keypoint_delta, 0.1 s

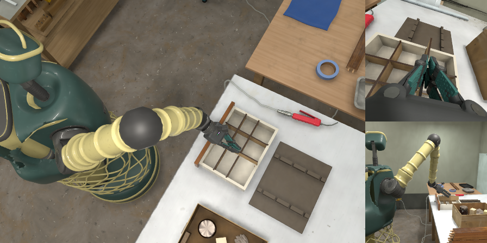R 84 1338 340, 68 59 -44, -54 -1 -84, 5. Base. Camera 2260, -10 94 33, 99 11 0

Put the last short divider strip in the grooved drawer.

R502502498494505499499505507 B500500500
